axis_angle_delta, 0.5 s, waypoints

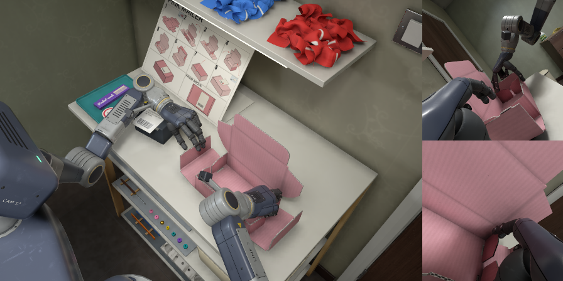R 514 -139 62, 19 -3 -98, 97 -15 19, 96, tips 15 -12 122, 23 106 124, 6 107 125, -10 40 66, -22 39 60. L 525 131 84, 2 -67 -74, -1 74 -67, 74, tips 15 -2 124, 24 -91 125, 7 -92 125, -10 -40 66, -21 -39 60. Base. Camera 47 -382 925, 48 44 -76, 71 -70 4

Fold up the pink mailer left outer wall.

right position: -0.2 -0.1 -1.4; rotation: 0.15 0.99 0.01 3.7; gripper: 8.8; thumb: -0.1 0.4 0.1; middle: 0.1 -1.7 0.3; ring: 0.0 0.0 0.0; little: 0.0 0.0 0.0
left position: 0.1 0.0 -1.7; rotation: 0.80 0.53 0.27 0.1; gripper: 7.5; thumb: 0.0 0.1 -0.1; index: 0.0 0.0 0.0; middle: 0.0 -0.1 0.0; ring: 0.0 0.0 0.0; little: 0.0 0.0 0.0
base: 0.0 0.0 0.0
